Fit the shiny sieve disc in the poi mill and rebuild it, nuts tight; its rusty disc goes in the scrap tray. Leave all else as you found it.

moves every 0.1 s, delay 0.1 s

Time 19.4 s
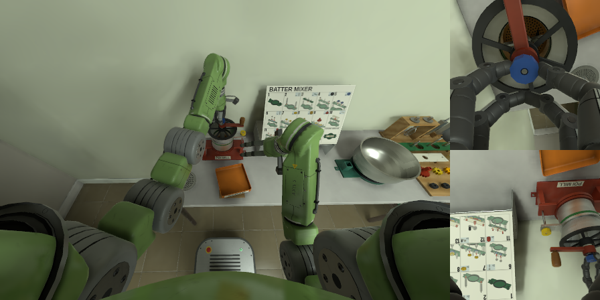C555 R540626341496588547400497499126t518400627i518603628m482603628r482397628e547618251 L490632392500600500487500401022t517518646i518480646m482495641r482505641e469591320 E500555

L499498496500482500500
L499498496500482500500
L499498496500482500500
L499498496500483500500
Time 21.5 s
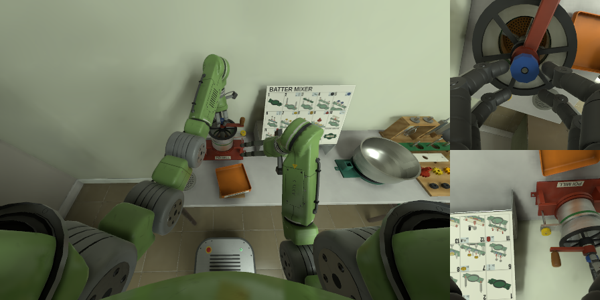C555 R540626341496588547400497499126t518400627i518603628m482603628r482397628e547618251 L489632387500600500532500405040t518525646i518470647m482476646r482524646e469594318 E500555

L491499481500510500500
L487500488i500509498
Re500501502 L491500512i500514498e497486511
L498499534i500513498e503472529
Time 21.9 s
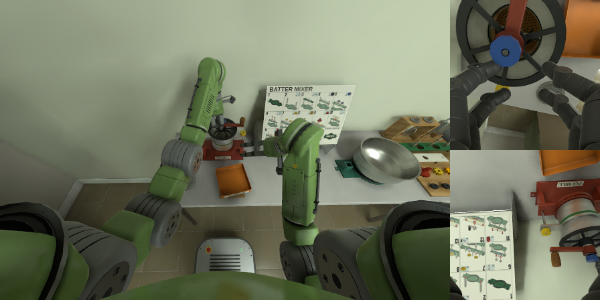C555 R540626342497588547400497499126t518400627i518603628m482603628r482397628e547618252 L486632390500600500526500403035t518525646i518475646m482475646r482525646e467593317 E500555

Re500501504 L508499530i500504499e507478526
L515500515i500499500
L518499510t501492499i500497501
L517500508t501487499
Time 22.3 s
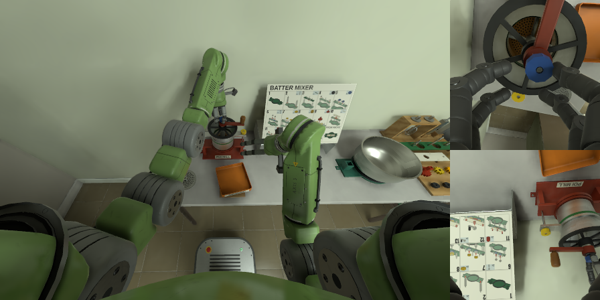C555 R540624342497588547400497499126t518400627i518603628m482603628r482397628e547617253 L492630397500600499525499403041t518533648i518476646m482475646r482525646e470584325 E500555

L509500487t501486498
L502500464t501494498i500503499m500503499r500496499
L493500466t500492497i500514496m500514496r500485496
L485497481t500503501i500499500m500500501r500500501
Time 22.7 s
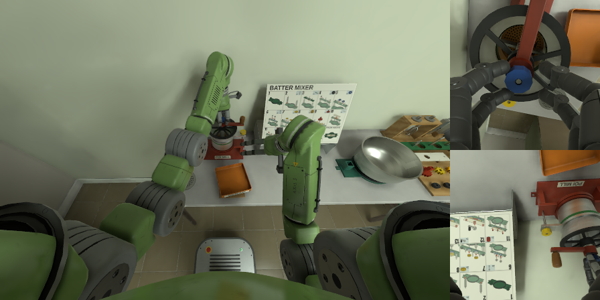C555 R540624341496588547400497499126t518400627i518603628m482603628r482397628e546617251 L492630386500600501525501403039t519520645i518465648m482481644r482518645e470591315 E500555

L480499486i500508498
L480500487i500514497m500492502r500508502
Re500499502 L487500508i500517497e496490510
L497499533i500516497
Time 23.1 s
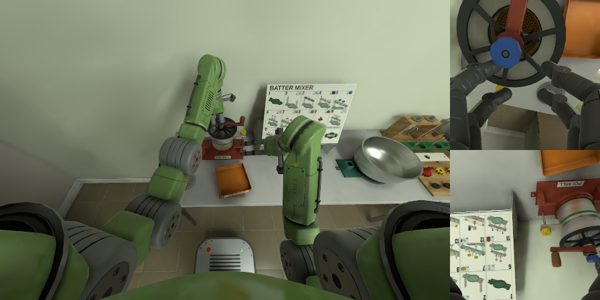C555 R540624341497588547400497499126t518400627i518603628m482603628r482397628e548617252 L486630389500600500526500403033t519525647i518476646m482475646r482525647e467591316 E500555

L508499532i500505500
L515500517i500498501
L519500510
L518500509t501488498i500496501
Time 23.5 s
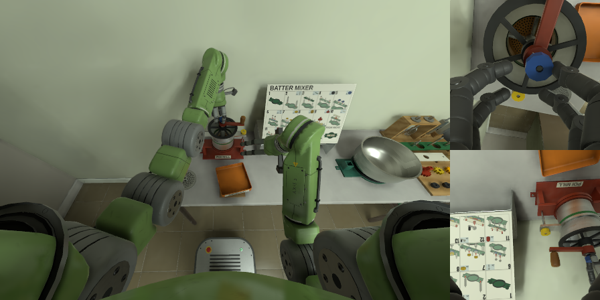C555 R540624342497588547400497499126t518400627i518603628m482603628r482397628e547617253 L491630396500600499525499403041t518534648i518477646m482475646r482525646e470584325 E500555

L510500491t500487497
L503500467t500490497
L495500465t500497499r500498500
L487498478t500502501
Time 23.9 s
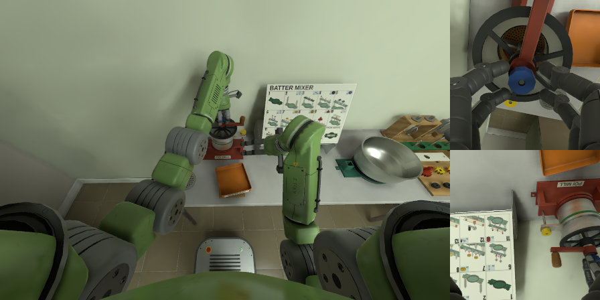C555 R540624341496588547400497499126t518400627i518603628m482603628r482397628e547617251 L493630387500600501526500403037t519521645i518468648m482475646r482526647e470591316 E500555

L481499487t500504501i500507498
L480500486t500503501i500515497
L485499501i500518497
L494499528i500519496
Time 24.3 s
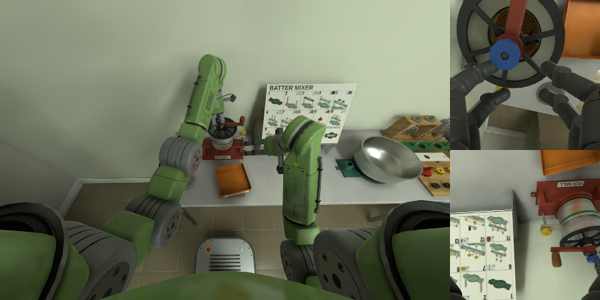C555 R540624341496588547400497499126t518400627i518603628m482603628r482397628e547617252 L486630385500600500526500403037t519525646i518471647m482475646r482525647e467592314 E500555

Re500499502 L504499535i500509498e506478531
L513500521i500499501
L518499510i500495502
L519500510t501488498
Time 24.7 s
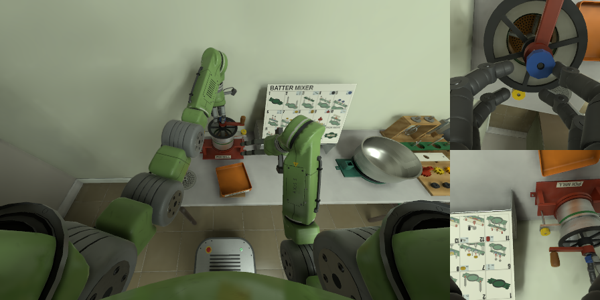C555 R540624342497588547400497499126t518400627i518603628m482603628r482397628e547617253 L491629396500600499525499403042t518535648i518477646m482475646r482525647e470584325 E500555

L513501498t501486498
L504501474t500488498
L498500463t500493498
L489498473t500501500
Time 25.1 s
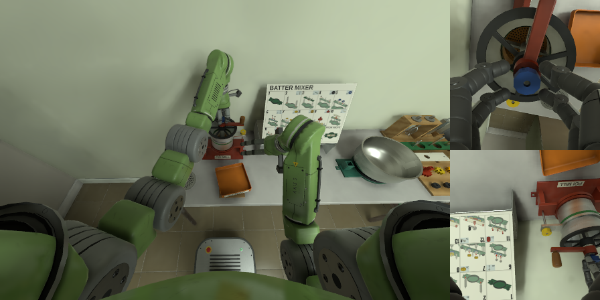C555 R540624341496588547400497499126t518400627i518603628m482603628r482397628e547617251 L493630386500600501526500403037t519520645i518467648m482475646r482525647e470590316 E500555

L483497484t500504501
L480499486i500512498
L484500495i500518497
L492500519t500501500i500519496
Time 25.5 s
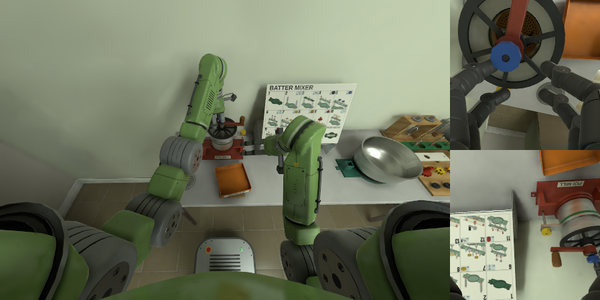C555 R540624341496588547400497499126t518400627i518603628m482603628r482397628e547617252 L486630386500600500526500403036t519524647i518473647m482475646r482525647e467592314 E500555

L500499535i500514497
L510499526i500502500
L516499512i500496501
L519500509t501490499
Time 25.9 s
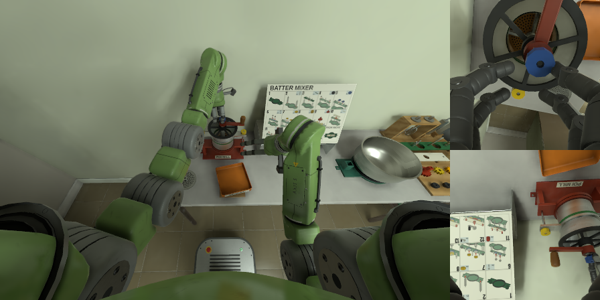C555 R540624342497588547400497499126t518400627i518603628m482603628r482397628e547617253 L491629396500600499525499403041t518535648i518478646m482475646r482525647e469586324 E500555

L515500505t501487498i500496501
Re500501501 L505500485t500487498e502511487
L497500466t500491498
L490499469t500497499
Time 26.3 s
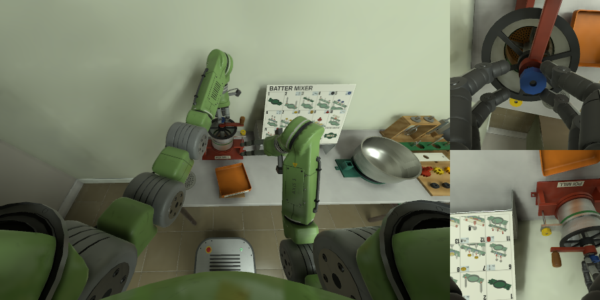C555 R540626341496588547400497499126t518400627i518603628m482603628r482397628e547619251 L492631388500600500526500403033t519521646i518472647m482475646r482525647e470591318 E500555

L486499482t500503500
L485500487t500504501
L486500488t500504501i500512498
L493500507i500515497e498491509
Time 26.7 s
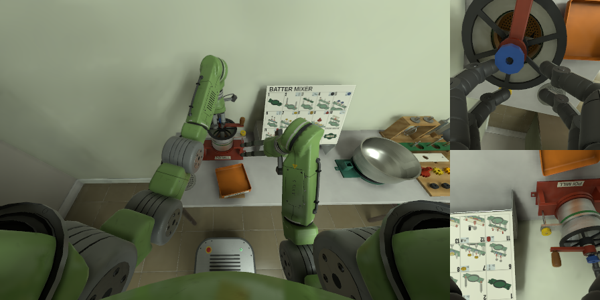C555 R540626341496588547400497499126t518400627i518603628m482603628r482397628e547619252 L487631385500600500526500403038t519524646i518470647m482475646r482525647e467594314 E500555

Re500500502 L501500530i500514497e504478527
L508499529
L513499514i500499501
L515499509t500493499i500496501
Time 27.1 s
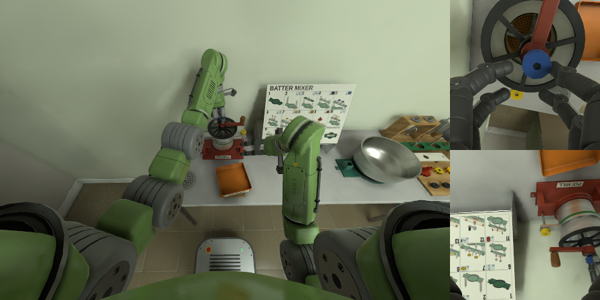C555 R540624342497588547400497499126t518400627i518603628m482603628r482397628e547617253 L490630395500600499526499403038t518533648i518479646m482475646r482525647e469585323 E500555

L513499508t500490498
L505499490t500489498
L498499468t500491498
L492500468
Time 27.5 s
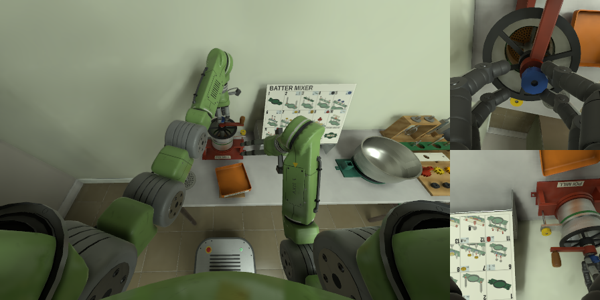C555 R540625341496588547400497499126t518400627i518603628m482603628r482397628e547617251 L492630390500600500526500403030t518522646i518476646m482475646r482525647e470589318 E500555

L487498481t500502500
L484499487t500504501i500507499
L485500488i500512498
L492500505i500515498
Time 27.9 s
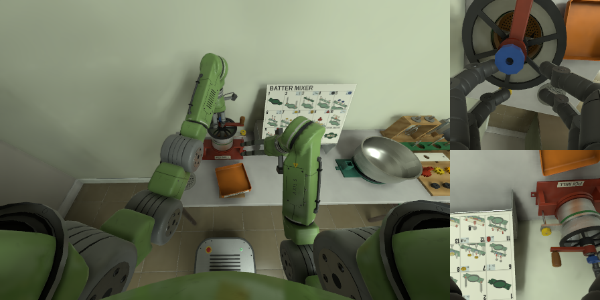C555 R540625341496588547400497499126t518400627i518603628m482603628r482397628e547617252 L486630385500600500526500404038t518524646i518470647m482475646r482525647e467592313 E500555

L501500528i500514498
L507499523
L510500501i500499500
L508500491i500496501
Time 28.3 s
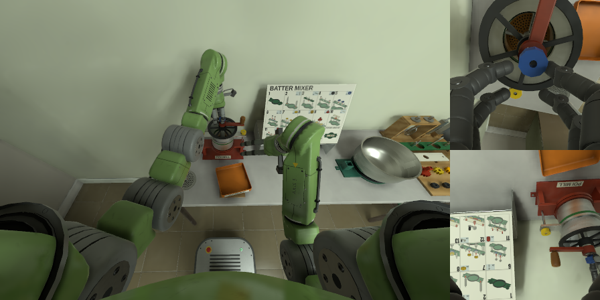C555 R540625341496588547400497499126t518400627i518603628m482603628r482397628e547617251 L489630391500600499526499403031t518526647i518479646m482475646r482525647e468589320 E500555

Li500495501
hold
hold
hold
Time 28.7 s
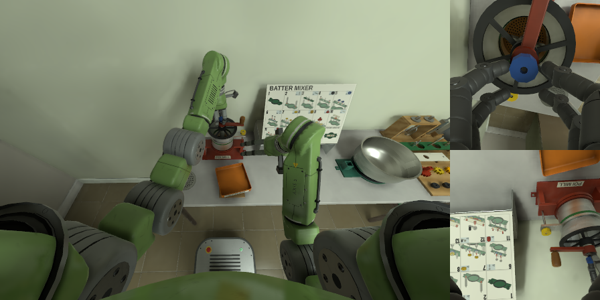C555 R540624341496588547400497499126t518400627i518603628m482603628r482397628e547617252 L490630390500600500526500403034t518525647i518475647m482475646r482525647e469590319 E500555

hold
hold
hold
hold
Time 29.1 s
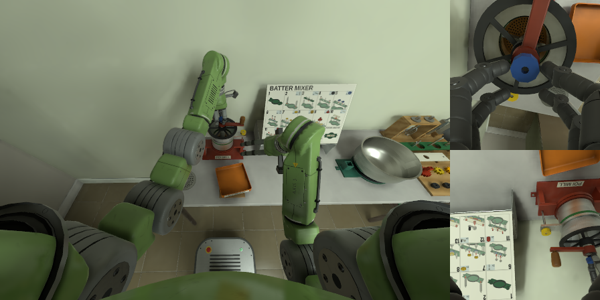C555 R540625341496588547400497499126t518400627i518603628m482603628r482397628e547617252 L490630390500600500526500403034t518525647i518475647m482475646r482525647e469590319 E500555

L500499497
hold
hold
hold
L498498491
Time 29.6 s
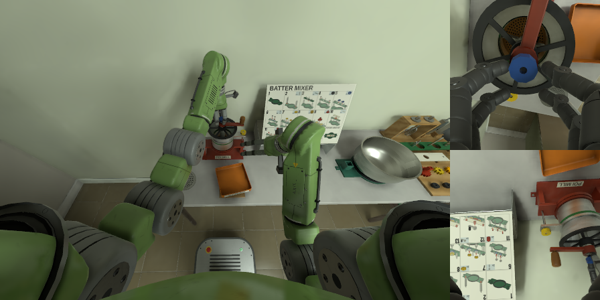C555 R540625341496588547400497499126t518400627i518603628m482603628r482397628e547617252 L490630390500600500526500403034t518525647i518475647m482475646r482525647e469590319 E500555

L496498483
L492499481
L490499486i500507499
L495500509i500511498
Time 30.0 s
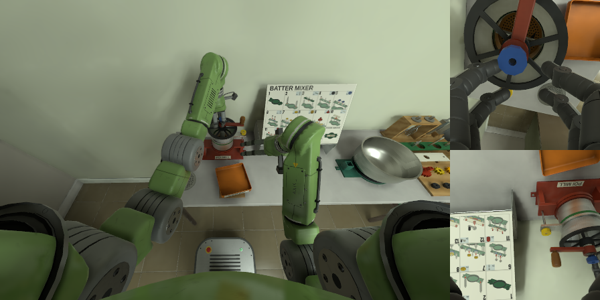C555 R540625341496588547400497499126t518400627i518603628m482603628r482397628e547617251 L487629385500600501526501404042t518525647i518467648m482475646r482525647e467592313 E500555

L503500532i500511498
L509499529e507480524
L513499514i500501500
L516499508t501492499i500498500
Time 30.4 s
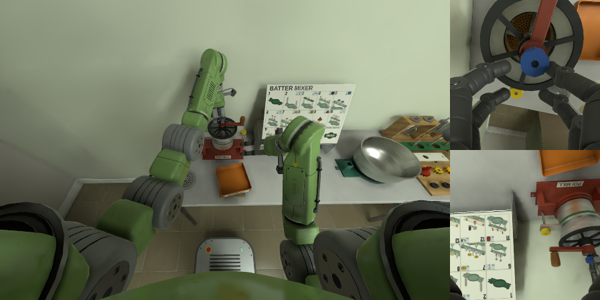C555 R540625342497588547400497499126t518400627i518603628m482603628r482397628e547618253 L489630395500600499525499403041t516535648i518478646m482475646r482525647e469586323 E500555

L517500507t502488498
L511500489t502486498
L501499469t502486497
L492499471t501494499
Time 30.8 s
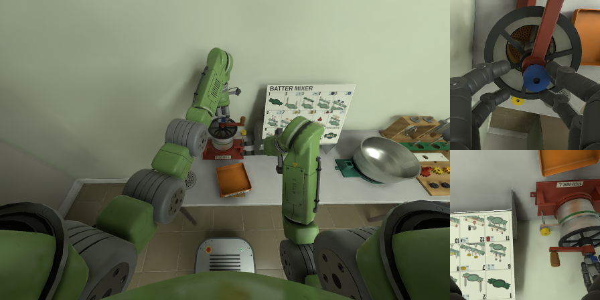C555 R540625342496588547400497499126t518400627i518603628m482603628r482397628e547618252 L493630391500600500525500403032t518524646i518476646m482475646r482525647e470590318 E500555

L485498483t500502500
L481499487t499505501i500507499
L479500489i500512498
L484501509i500519498e497489509
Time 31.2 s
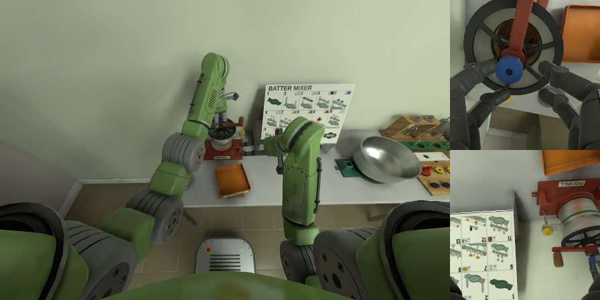C555 R539625341496588547400496499126t518400627i518603628m482603628r482397628e545617250 L488629384501600501525500403048t518524646i518459648m482475646r482525647e465593313 E500555

L495499527i500521497
L505499518i500512498
L511501498i500501500
L510501492t501499500i500495501
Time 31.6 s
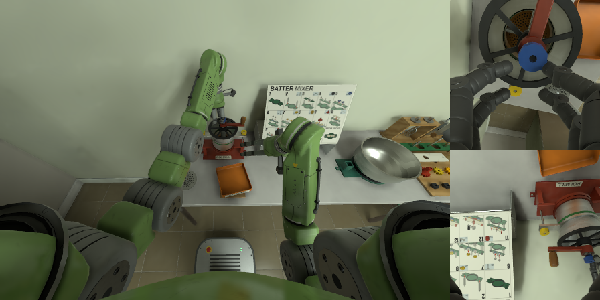C555 R541625342497588547400497499126t518400627i518603628m482603628r482397628e548618252 L489630392500600499526499403029t518526647i518481645m482475646r482525647e470588320 E500555

hold
Li500496501
Li500498500
hold
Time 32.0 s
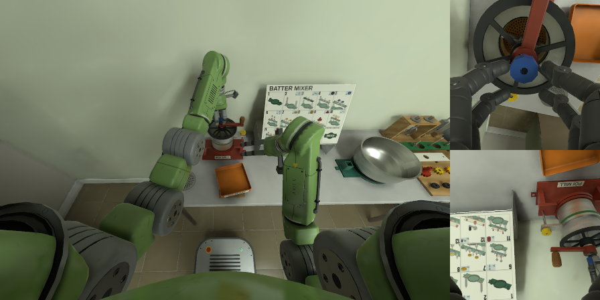C555 R540625341496588547400497499126t518400627i518603628m482603628r482397628e547618252 L490630390500600500526500403034t519525647i518474647m482475646r482525647e469589319 E500555

Li500500499
Li500501500
L500499499
hold
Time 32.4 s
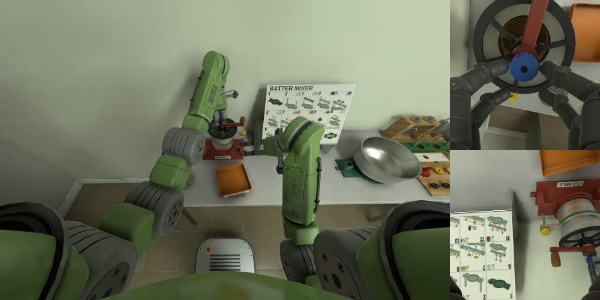C555 R540625341496588547400497499126t518400627i518603628m482603628r482397628e547618252 L490630390500600500526500403034t519525647i518475646m482475646r482525647e469589319 E500555

L500500498
Lt500497500i500503500m500502500r500497500
Lt500491500i500508500m500508500r500491500
Lt500497500i500502500m500503500r500498500
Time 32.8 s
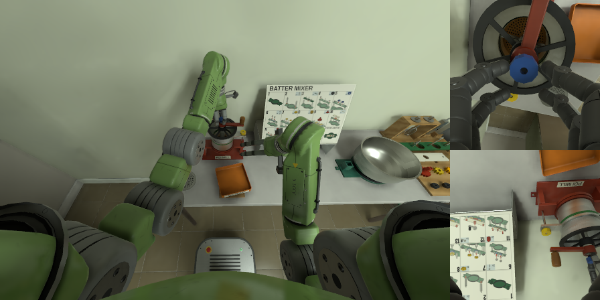C555 R540625341496588547400497499126t518400627i518603628m482603628r482397628e547618252 L490630390500600500526500403032t519524647i518476647m482475646r482524647e469589319 E500555

Lt500497498i500508497m500507498r500493497
Lt500491495i500517493m500514494r500486494
Lt500484493i500526489m500522490r500477490
L499498498500499500500m500518492r500482492
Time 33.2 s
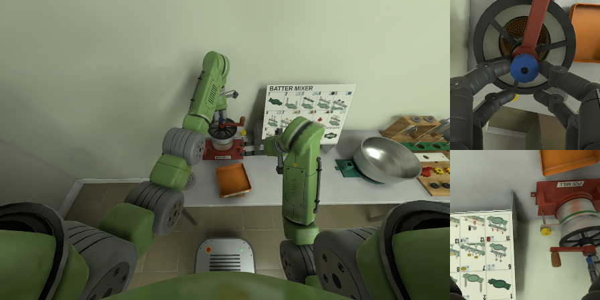C555 R540625341496588547400497499126t518400627i518603628m482603628r482397628e547618251 L490630390500600500526500403025t519519645i518479646m482490642r482509642e469589318 E500555

L500497497500495500500t500483494i500527490m500513495r500487495
L500497496501490500500t500482494
L500496496501488500500
L500496496500488500500
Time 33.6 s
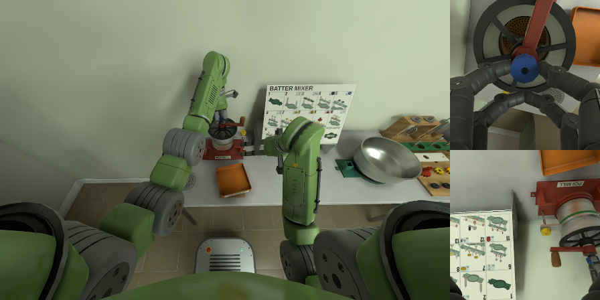C555 R540625341496588547400497499126t518400627i518603628m482603628r482397628e547618251 L490630389500600500536500407024t519519646i518479646m482494641r482505641e469590318 E500555

L500496497500488500500
L500495497500489500500t500484493i500528488
L499491497500493500500
L499491497500497500500
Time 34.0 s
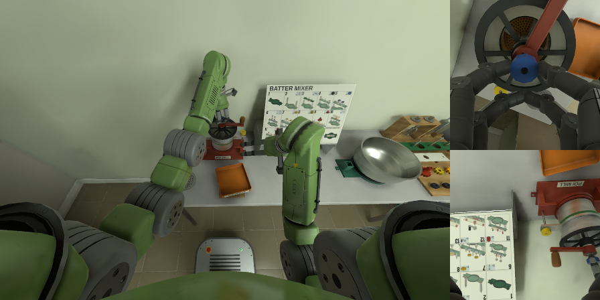C555 R540625341496588547400497499126t518400627i518603628m482603628r482397628e547618252 L490628389500600500551500414024t518519646i518479647m482494641r482505641e469589318 E500555

L499490498
L500490498
L499493499
hold
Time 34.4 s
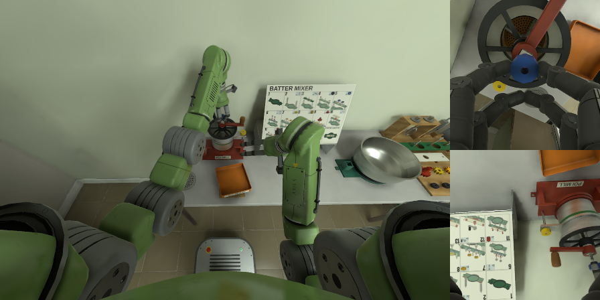C555 R540625341496588547400497499126t518400627i518603628m482603628r482397628e547618252 L490625389500600500552500415024t518519646i518479647m482494641r482505641e470587319 E500555

hold
hold
L498501493501501499500
L496503487502503499500
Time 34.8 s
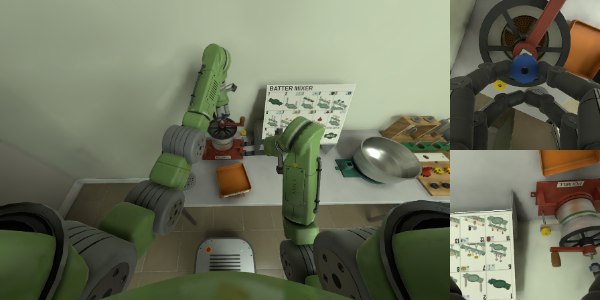C555 R540625341496588547400497499126t518400627i518603628m482603628r482397628e547618252 L490625387500600501551501414024t518519646i518479647m482494641r482505641e469587318 E500555

L493507478504505499500
Rt500503502i500497502m500497502r500504502 L490511469505507499500
R498499499502501501500t500509508i500490506m500490506r500510506 L488518461505509499500
R496499501503502502500t500512510i500487508m500487508r500513508 L486522457505510499500
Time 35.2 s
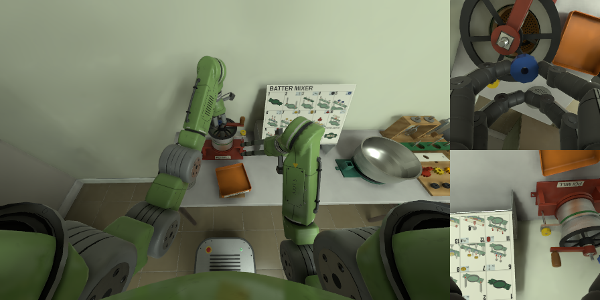C555 R540625342496588548400495500126t518405632i518597632m482597632r482404633e547618252 L486631374503600509541507409024t518519646i518479647m482494641r482505641e465600304 E500555

R494499504506504504500t500512509i500487508m500487508r500513508 L486527457504511500500
R492499506508506506500t500512509i500488508m500488508r500512508 L487530459503511500500
R490499510509508509500t500510507i500488508m500488508r500512508 L488533461501511501500
R487499513509510511500t500509506i500489507m500489507r500511507e500509501 L488535463500511502500e488526461
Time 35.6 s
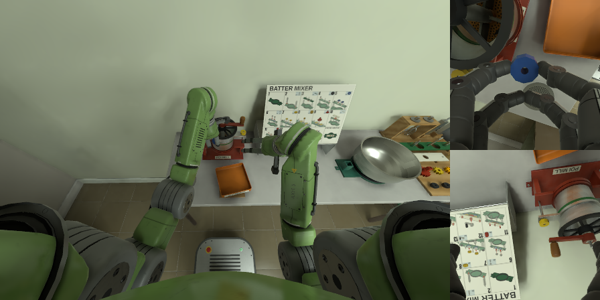C555 R536624346492581558402484509126t518419642i518583641m482583641r482418642e547624252 L481644357504599514525512404024t518519646i518479647m482494641r482505641e459616285 E500555

R485499515508511512500t500509505i500489506m500489506r500511506e500502498 L488537465499511502500e488523463
R484499515507511512500t500508503i500489504m500489504r500511504 L488538466498511502500
R483498516505512513500t500507502i500489502m500489502r500510502 L488538467497511502500
R482498518503512513500t500506501i500490501m500490501r500511501 L488539468496511502500
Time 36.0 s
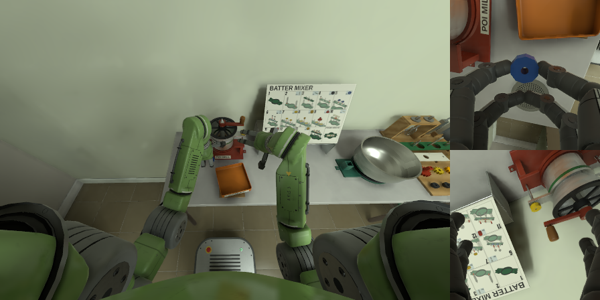C555 R530623353489574566408467522126t518428646i518571646m482571646r482430647e547626254 L476658344504599511510511401024t518519646i518479647m482494641r482505641e454626269 E500555

R482498519500512513500t500505500i500488500m500488500r500512500 L489540470496511502500
R482497519498513513500t500505500i500488500m500488500r500512500 L489541472496511502500
R482498518496513512500t500508500i500488500m500488500r500511500 L489542472495511502500
R483498518494512511500t500510500i500488500m500488500r500511500 L490541474496511502500
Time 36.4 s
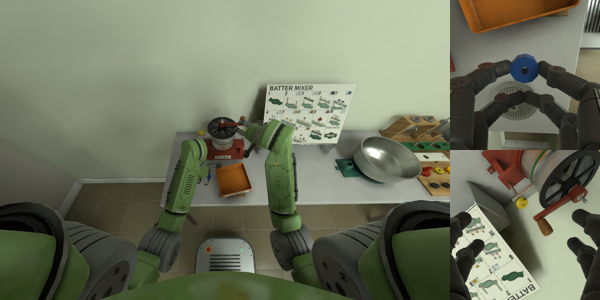C555 R521623363488575565424451543102t518437647i518555646m482555646r482445647e544626263 L471679330502600503491504400024t518519646i518479647m482494641r482505641e451633256 E500555

R483497517492512510500t500509500i500487500m500487500r500512500 L492538479497510502500e495507481
R483496517491512509500t500509500i500488500m500488500r500511500 L494535484497508501500i499527488
R484497517490512508500t500508500i500488500m500488500r500512500 L497528491498505501500i499527488
R485498517489512507500t500509500i500488500m500488500r500512500 L499521497499503501500i499527488
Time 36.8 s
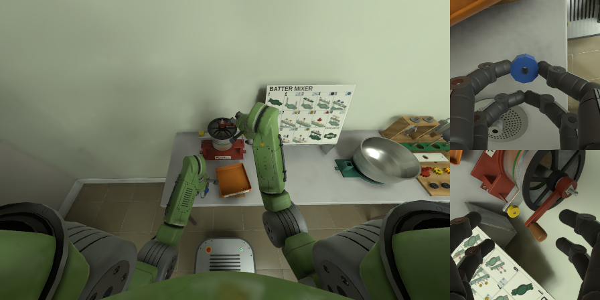C555 R514623371489583555441450563077t518448647i518541646m482541646r482458647e539620277 L469694325500600500480500402024t518519646i518479647m482494641r482505641e449637251 E500555

R486497516489512506500t500510500i500488500m500488500r500512500e485492541 L500514499i499527488e500502501
R486497515488512506500t500510500i500488500m500488500r500512500 L500510499i499527488
R485496515488512505500t500510500i500495500m500495500r500505500 L500505499i499527488
R486496515488512504500t500511500i500495500m500495500r500505500 Lt500487495i499521492m500507497r500493496
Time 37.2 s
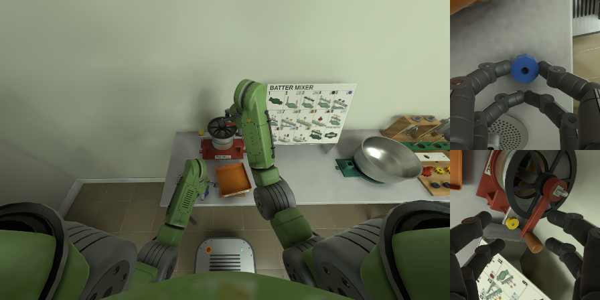C555 R507621378492591541458460581054t518460647i518530647m482530647r482470647e533612292 L469697324500600499480499402024t518519646i518479646m482494641r482505641e449637250 E500555

R486497514488512503500t500512500r500503500 Lt500495499i500507498m500502499r500497499
R487497514488512502500t500501500 Lt500501500i500499500m500499500r500501500
R487497514487512501500t500509498i500484496m500484496r500516496 L500500499t500501500i500499500m500499500r500501500
R487497515487513501500t500503500i500499500m500499500r500501500 Lt500502499i500498500m500498500r500502500
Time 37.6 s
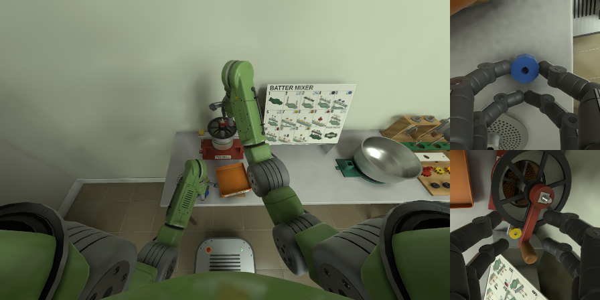C555 R502621383496597525473475593043t518467647i518526646m482526646r482474646e527599305 L469697324500600499480499402028t518521647i518477647m482492642r482507642e449637250 E500555

R487498515488513501500t500508499i500492498m500492498r500509498 Li500498500m500498500r500502500
R488498514488512500500t500502501i500507502m500507502r500493502 Lt500505500i500495500m500492502r500508502
R489497511489510499500r500495501 Lt500509500i500492499m500484503r500517503
R491497509492509499500 Lt500507501i500495500m500483504r500518504
